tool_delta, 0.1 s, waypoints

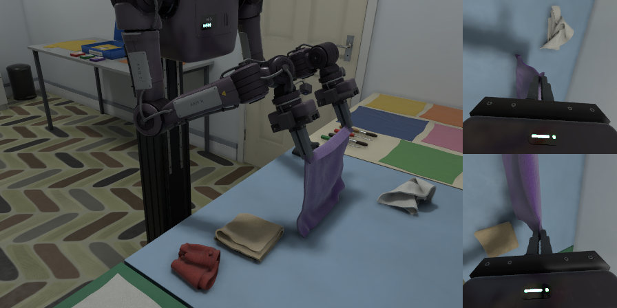R 190 402 819, 38 88 -29, 70 -48 -53, 4. L 343 403 1019, 38 88 -29, 70 -47 -54, 5. Base. Camera 1425, 1 45 90, 100 -2 0

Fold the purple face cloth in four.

R498454509497500501496 L498454509497500500501 B500500500
